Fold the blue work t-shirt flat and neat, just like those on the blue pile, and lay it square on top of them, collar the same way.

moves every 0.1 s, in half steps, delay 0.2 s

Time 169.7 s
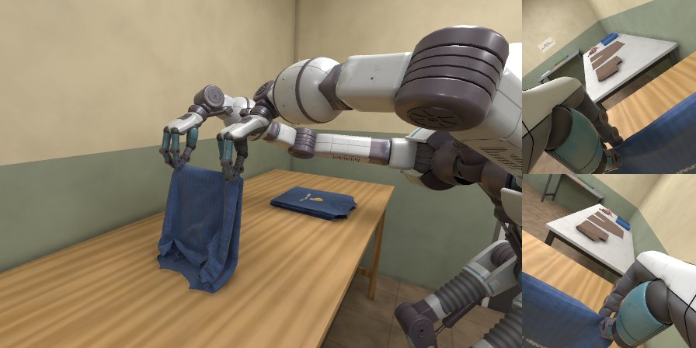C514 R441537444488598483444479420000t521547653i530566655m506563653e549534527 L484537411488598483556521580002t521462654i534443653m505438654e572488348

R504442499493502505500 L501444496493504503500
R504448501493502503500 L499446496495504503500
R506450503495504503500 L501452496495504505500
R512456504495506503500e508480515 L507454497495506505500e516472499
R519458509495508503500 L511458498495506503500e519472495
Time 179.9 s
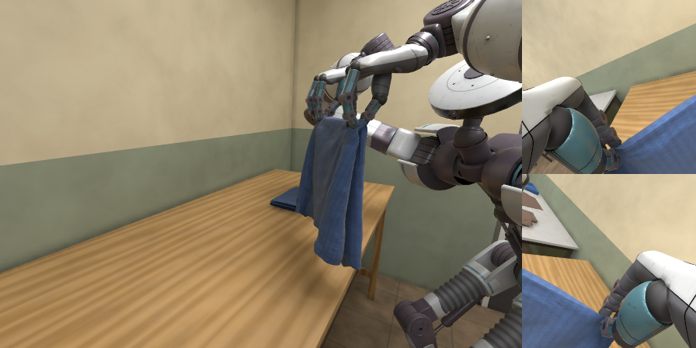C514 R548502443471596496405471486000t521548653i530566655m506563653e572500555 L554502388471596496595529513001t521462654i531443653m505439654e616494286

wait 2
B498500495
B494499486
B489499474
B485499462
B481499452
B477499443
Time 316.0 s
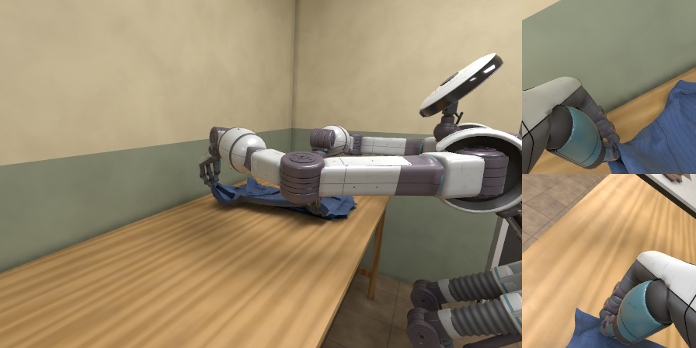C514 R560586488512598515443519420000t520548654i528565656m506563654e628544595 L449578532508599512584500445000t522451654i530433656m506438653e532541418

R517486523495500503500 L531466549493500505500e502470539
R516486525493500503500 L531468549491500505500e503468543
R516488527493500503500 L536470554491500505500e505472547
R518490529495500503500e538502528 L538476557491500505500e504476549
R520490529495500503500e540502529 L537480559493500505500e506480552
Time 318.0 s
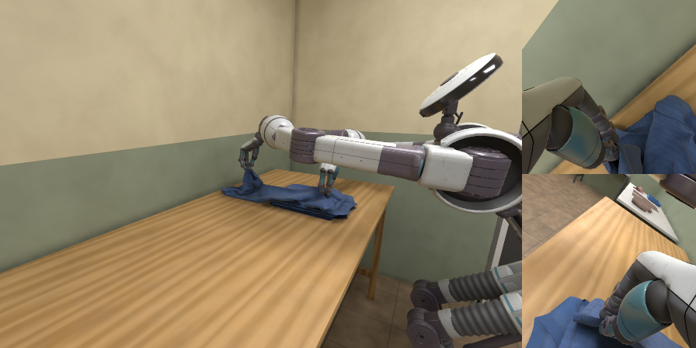C514 R577584515497600494442494419000t520548654i528565656m506563654e669556619 L486574589488598482583500445000t522451654i530433656m506438653e545529473

R508518511493500503500 L516542527495500505500
R507516509495500503500 L517542523495500503500
R505516509495500503500 L513540520495500503500
R503516507 L512538516495500505500
R503516507498500502500 L510538514495500503500
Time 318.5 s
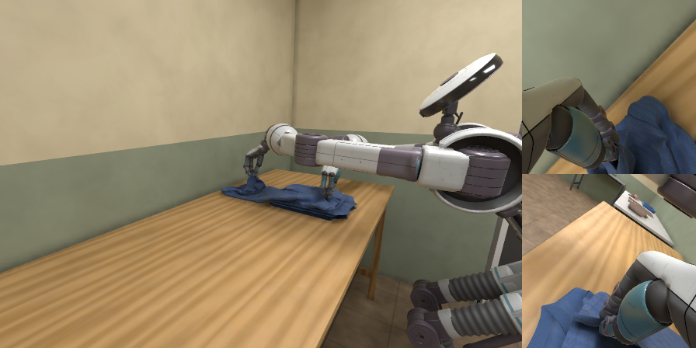C514 R579589519493599490442488419000t520548654i528565656m506563654e677561621 L491586597485596477584500445000t522451654i530433656m506438653e550534483

R503514505495500503500 L506536511495500503500e513510518
R501514504 L505532509495500503500
R502512502498500502500 L507526507
R500506500 L502516502498500502500
L500506500
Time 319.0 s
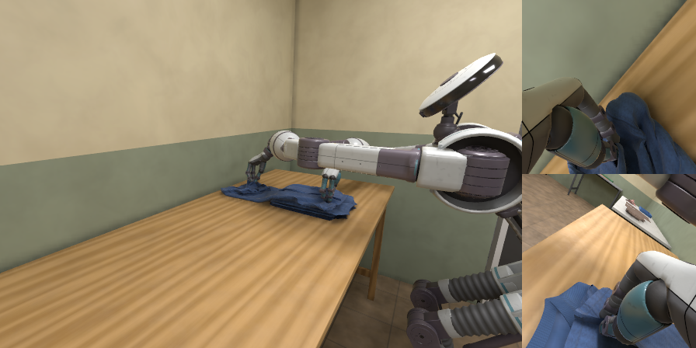C514 R580593520491599486443484420000t520548654i528565656m506563654e682565622 L493596601482594472584500445000t522451654i530433656m506438653e554538489

R500500500
hold
hold
hold
hold
Rt503521493i501485494m501497498 Lt502479493i499514495m500503499
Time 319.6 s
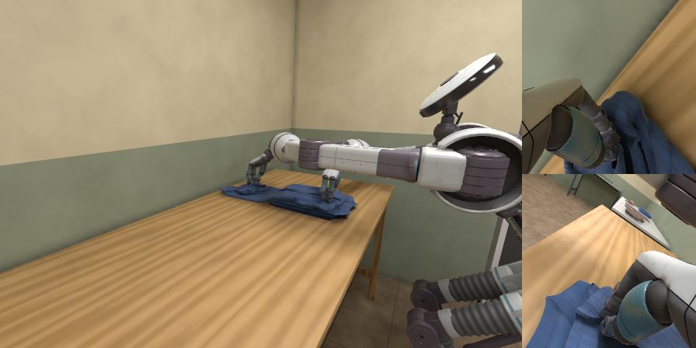C514 R580594520490599486443483420000t520548654i528565656m506563654e683566622 L494598601481594471584500445000t522451654i530433656m506438653e554539490

Rt502508496i502497498m500505499 Lt501492496i499503497m500494500
Rt501492498i501511499m500514500 Lt500508499i499490499m500486501
Rt501485499i500516499m500514500 Lt500515499i499483500m500482501
Rt501483500i500517499m500513501 Lt500518500i500484500m500486501
Rt500491501i500509500 Lt500510500i500493500
Lt500503500
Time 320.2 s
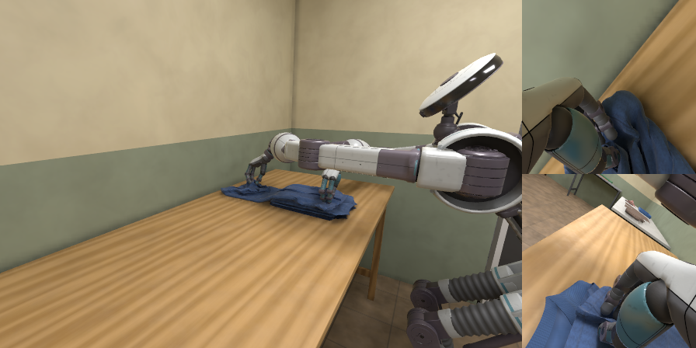C514 R580594520490599486443483420019t522538653i530577654m506577654e683566622 L494598601481594471584500445019t522461653i530421655m506422654e554539490

hold
Rt500501500i500499500
R502496502 L502498502
R503492505e504488503 L503494505
R505488507 L503490507
R507484509 L503486505
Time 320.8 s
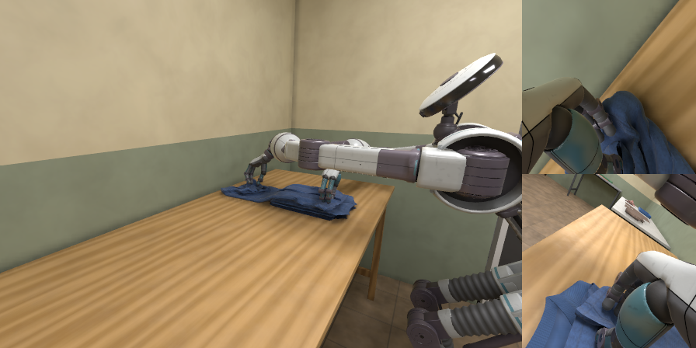C514 R580593521490599486443483420029t521533653i530582654m506582654e683566622 L494598601481594471584500445029t522467653i530417655m506417654e554539490

R506478511502502498500 L504482501502500498500
R504472511503504496500 L502474498505500497500
R504468511505506497500 L501470496505500497500
R504464515505506497500 L503466494505500497500
R505462519505506497500 L505462495505500497500
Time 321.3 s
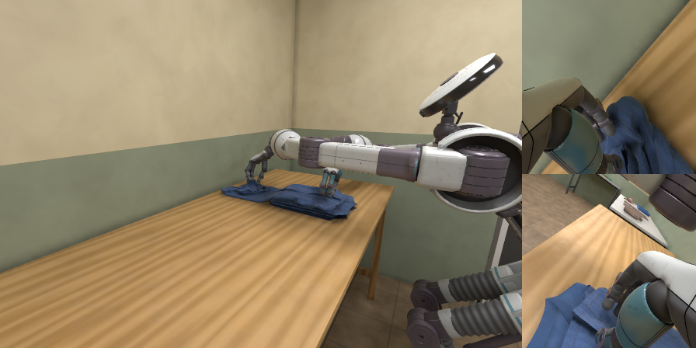C514 R582588523492599487441485421028t522533653i530582654m506582654e684562623 L495593602482595473584500445029t522467653i530417655m506417654e554537490

R505460521507508497500 L505462495505500497500
R504460525507510495500e505462507 L507464495505500495500e490478484
R502462529505514495500 L507464491505500495500
R501464535505516495500 L506464487505500495500
R500464540505518495500 L505468483505500495500
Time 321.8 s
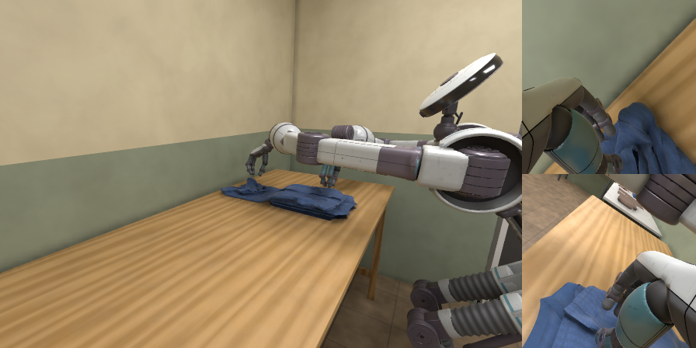C514 R583577530494600493434491425028t522533653i530582654m506582654e685554624 L497583601486596478583500445029t522467653i530417655m506417654e552533486

R494462548505522495500 L502468474505500495500
R492462553505526495500 L500468464505500495500
R489460559505530493500 L497468455503500492500
R484462564505532493500e510462504 L494468448503500492500e476484448
R479464570505534493500e506462501 L491468442503500492500e473482441
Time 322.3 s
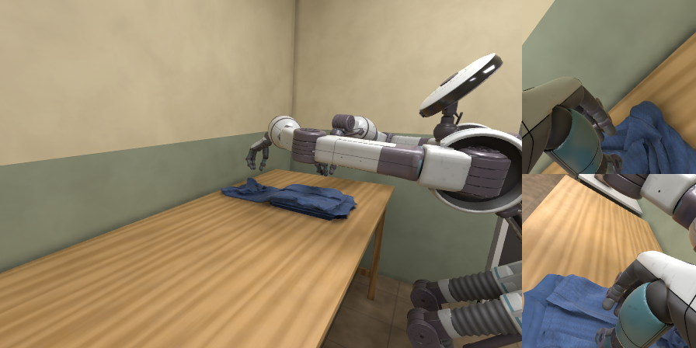C514 R582567543498600498420497440028t522533653i530582654m506582654e689546626 L498574594490598483583499445029t522467653i530417655m506417654e546529477

R479468572505536493500e508468501 L490470436504498490500e472488433
R474472573505538493500e502472500 L488474433504498490500e474494433
R472476573505538495500e498476500 L487476431502500490500e478494434
R470482572503536494500e496480499 L487476431501500492500e480496432
R471486570503534494500 L488476433501500492500e483496439
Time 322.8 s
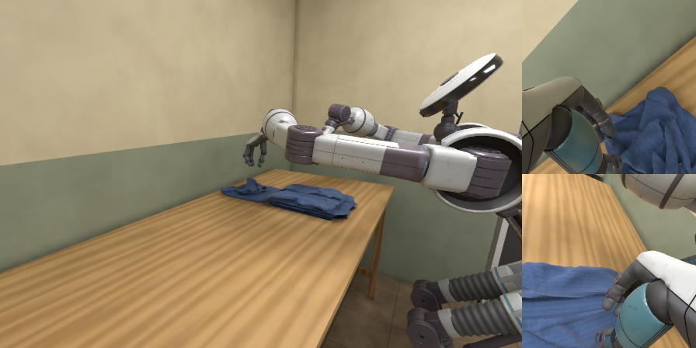C514 R577558562505600501405505471028t522533653i530582654m506582654e691537626 L496565577497599486583495445029t522467653i530417655m506417654e539526459

R471490566503534494500 L490480436501500492500e485498439
R470492562503532496500 L491482440501500492500e488494446
R468498562503530494500 L493486444501498492500
R466494561503530496500 L492478448501498492500
R466498559501530496500 L492486446501500492500
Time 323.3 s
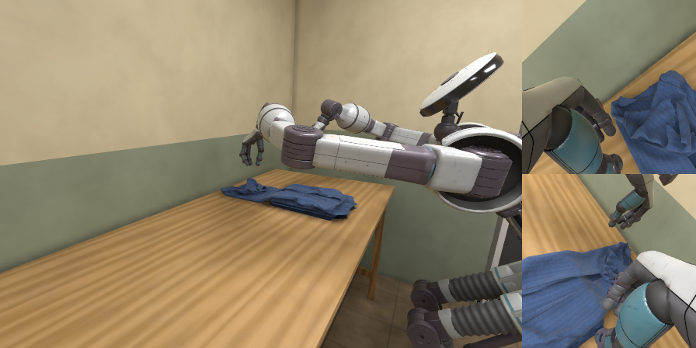C514 R569554580511599499401511502028t521533653i530582654m506582654e689532626 L493560560503599488583491445029t522467653i530417655m506417654e534525441

R467496557501528496500 L492486448501500494500
R465498553500526498500 L494488450501500494500
R468500552500526498500 L493490452501498494500
R468500548502524498500 L493490454499498494500
R469500544502522498500e473484492 L494492459499500494500e500492464
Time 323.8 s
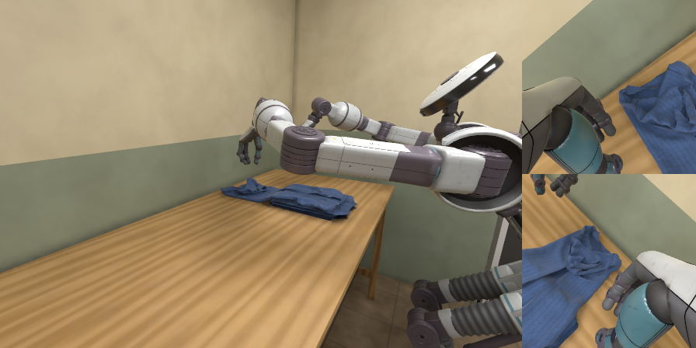C514 R560553596514599495405515529028t521533653i530582654m506582654e682530624 L492556545509599490583487445029t522467653i530417655m506417654e533525428

R469500542500520498500 L494492461e499496467
R472498538500518498500 L496492463501500496500e499502469
R474500534500516498500 L495494467501500496500e500498472
R477500531502516500500 L495496471499500496500
R479498527502514500500 L496494475
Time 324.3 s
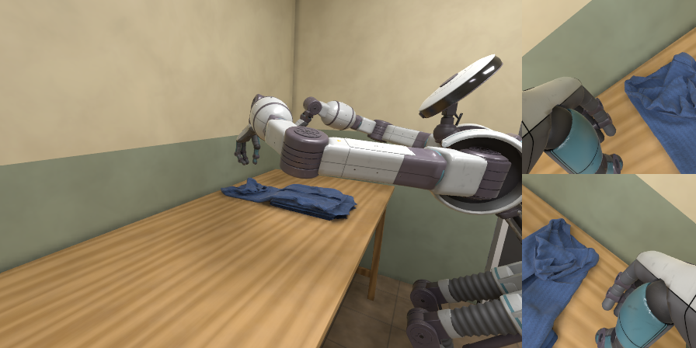C514 R552553608515598491413517547028t521533653i530582654m506582654e675528622 L491554534513599491582484445029t522467653i530417655m506417654e532525418

R487504518500510500500 L499502482
R493500509 L497500493500500498500
hold
R500500500
L502498500
